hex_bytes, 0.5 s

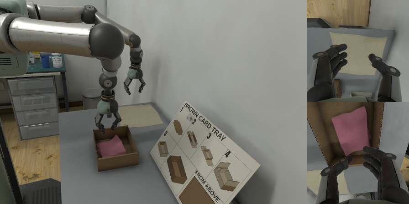R -169 569 831, -2 100 -2, -95 -3 -32, 27, tips 0 -23 145, 23 21 146, 0 21 146, -23 21 146. L -78 544 1216, -2 100 0, 94 2 33, 54, tips 0 37 145, 23 -35 146, 0 -35 147, -23 -35 146. Base. Camera 670, 3 45 89, 100 -8 0

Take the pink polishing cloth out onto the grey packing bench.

7C98068637FC8096BCC9D80080080080080080080080080080080080080080080080080080090C800800800800800800800800800800800800800800800
